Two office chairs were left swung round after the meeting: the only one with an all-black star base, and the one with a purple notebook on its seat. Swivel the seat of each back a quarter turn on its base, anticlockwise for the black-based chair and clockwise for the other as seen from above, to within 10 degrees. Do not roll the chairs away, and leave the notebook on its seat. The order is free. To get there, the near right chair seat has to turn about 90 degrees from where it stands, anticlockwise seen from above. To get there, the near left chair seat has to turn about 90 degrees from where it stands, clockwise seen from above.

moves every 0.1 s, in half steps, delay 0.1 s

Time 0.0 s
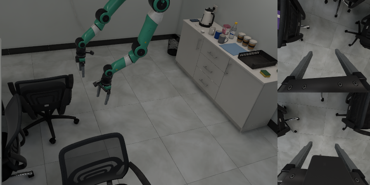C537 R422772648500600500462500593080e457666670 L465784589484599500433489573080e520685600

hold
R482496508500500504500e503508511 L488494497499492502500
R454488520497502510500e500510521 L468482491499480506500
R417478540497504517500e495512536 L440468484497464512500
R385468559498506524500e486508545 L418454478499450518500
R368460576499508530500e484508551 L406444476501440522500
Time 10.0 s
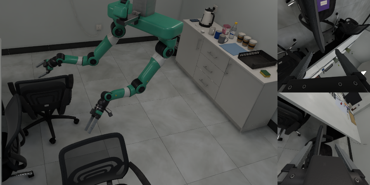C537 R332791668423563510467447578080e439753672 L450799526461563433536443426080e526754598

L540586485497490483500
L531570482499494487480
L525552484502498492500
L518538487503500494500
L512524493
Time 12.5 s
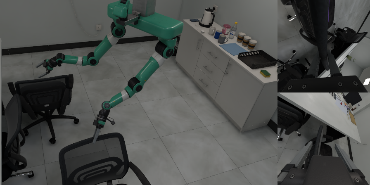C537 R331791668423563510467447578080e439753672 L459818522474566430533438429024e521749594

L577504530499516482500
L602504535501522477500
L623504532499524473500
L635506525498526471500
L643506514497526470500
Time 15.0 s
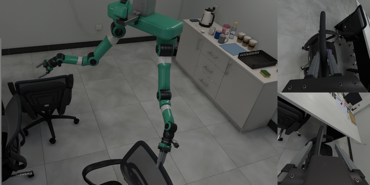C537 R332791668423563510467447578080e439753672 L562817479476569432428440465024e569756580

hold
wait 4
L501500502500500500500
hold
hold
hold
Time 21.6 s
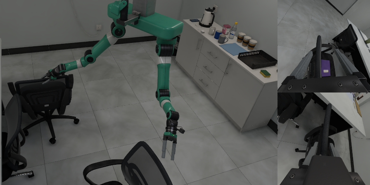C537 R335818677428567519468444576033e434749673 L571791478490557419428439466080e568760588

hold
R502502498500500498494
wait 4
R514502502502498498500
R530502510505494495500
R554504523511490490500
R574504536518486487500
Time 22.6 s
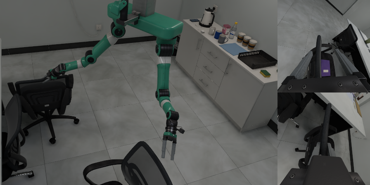C537 R337818678428567518467444576024e436751673 L571791478490557419428439466080e568760588

R594504553524482484500
R607504572530478482500
R611506587532478481500
R607506598534476481500
R600506607534478483500
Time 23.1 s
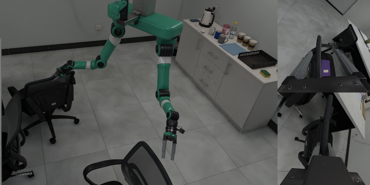C537 R355818688433572518451439562024e456762679 L571791478490557419428439466080e568760588

R593506614532478483500 L500500500
R584508621532478485500
R577508628532478483500
R567508634532480485500
R558510639532480485500
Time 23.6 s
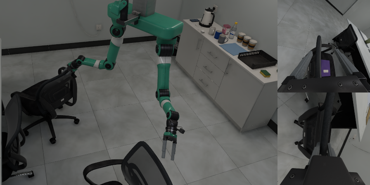C537 R373817709436574522436434539024e471766682 L571791478490557419428439466080e568760588

R549510643530480486500
R541510644530480486500
R533510647532480483500
R525512646532478483500
R515512647534478483500
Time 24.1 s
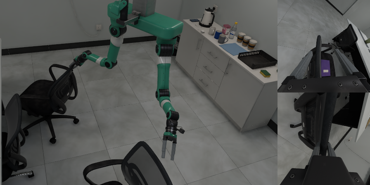C537 R382817737438574528427434514024e471766687 L571791478490557419428439466080e568760588

R504512645534478485500
R494512642536478485500
R487512637536478485500
R481512624535478487500
R480512604529480492500
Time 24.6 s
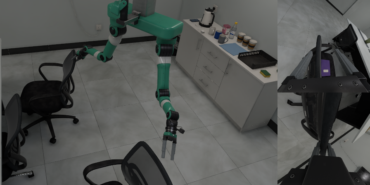C537 R381817767440572535421440486024e461760703 L571791478490558419428439466080e568760588

R485512577523484493500
R489512552517490494500
R498512531511496492500
hold
R509514505503502493500
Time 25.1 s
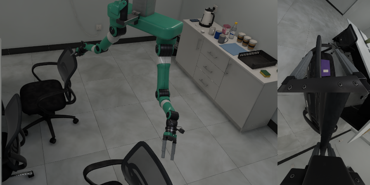C537 R375816783436567538423445467024e452750717 L571791478490558419428439466080e568760588

hold
hold
hold
R504502499500500500500
hold
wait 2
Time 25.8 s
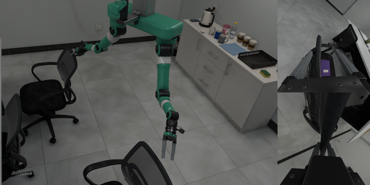C537 R375816783436566539423445467024e451749717 L571791478490557419428439466080e568760588

R502500500
hold
hold
hold
R502500502500500500522
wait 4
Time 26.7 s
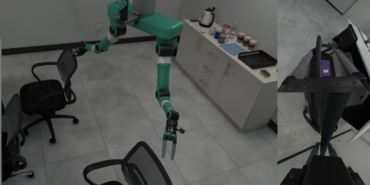C537 R375816783436566539423445467038e451749717 L571791478490557419428439466080e568760588

hold
R500498500500500498535
R507488503501500496500
R511472507503500495500
R516442512506500497500
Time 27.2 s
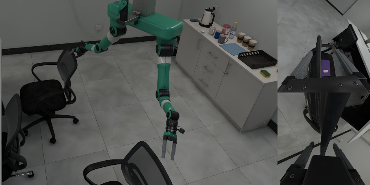C537 R376816783437567539423446467074e451749717 L571791478490557419428439466080e568760588

R519416518508502499500
R519398523510506501500
R520396525512510500500
R516408526512510502500
R509428521510510503500
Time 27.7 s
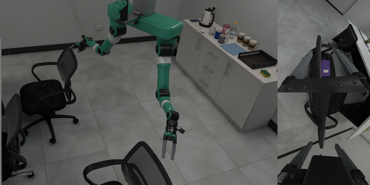C537 R379800787438565544421449466080e456754713 L571791478490557419428439466080e568760588

R504456514
R501478506
hold
hold
hold
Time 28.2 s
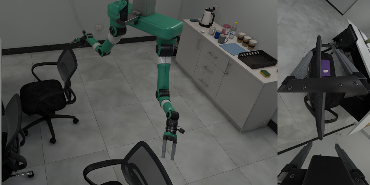C537 R380791789440563549420450467080e457755712 L571791478490557419428439466080e568760588

hold
hold
hold
hold
hold
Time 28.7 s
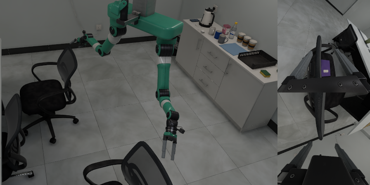C537 R380791789440563549420450467080e457755712 L571791478490557419428439466080e568760588

hold
hold
hold
hold
hold
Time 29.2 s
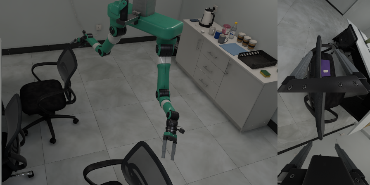C537 R380791789440563549420450467080e457755712 L571791478490557419428439466080e568760588

done
